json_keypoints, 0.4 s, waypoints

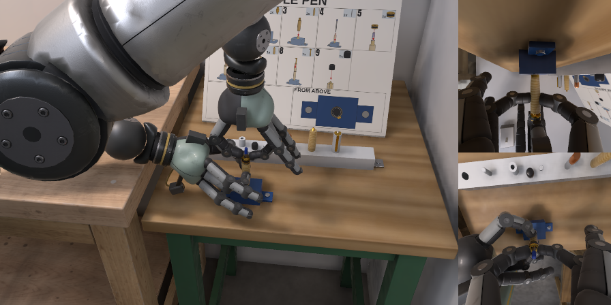R 341 -435 914, 1 0 -100, -22 -97 0, 9, tips 0 -15 129, 23 86 142, 0 11 132, -23 90 139. L 340 -440 881, -6 -93 -37, 99 -10 9, 7, tips 0 14 128, 23 -77 145, 0 -11 130, -23 -77 145. Base. Camera -276 -383 1405, 79 -3 -61, -6 -100 -4
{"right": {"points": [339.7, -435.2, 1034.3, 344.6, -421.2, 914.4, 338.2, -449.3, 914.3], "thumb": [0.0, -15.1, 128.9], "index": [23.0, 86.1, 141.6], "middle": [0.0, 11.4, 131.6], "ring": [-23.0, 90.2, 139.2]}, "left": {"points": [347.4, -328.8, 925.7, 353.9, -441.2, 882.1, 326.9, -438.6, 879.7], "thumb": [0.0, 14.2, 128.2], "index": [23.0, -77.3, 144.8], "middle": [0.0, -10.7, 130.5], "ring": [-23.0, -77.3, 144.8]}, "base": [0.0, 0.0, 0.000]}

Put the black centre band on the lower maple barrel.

{"right": {"points": [340.3, -435.6, 1029.0, 343.4, -425.5, 909.0, 338.8, -445.0, 908.9], "thumb": [0.0, -11.7, 127.3], "index": [23.0, 85.8, 141.7], "middle": [0.0, 7.1, 129.4], "ring": [-23.0, 92.0, 137.7]}, "left": {"points": [347.3, -328.2, 925.6, 350.8, -440.3, 881.8, 330.9, -438.4, 880.0], "thumb": [0.0, -1.1, 119.7], "index": [23.0, -77.4, 144.7], "middle": [0.0, 18.3, 104.5], "ring": [-23.0, -77.4, 144.7]}, "base": [0.2, 0.4, 0.001]}
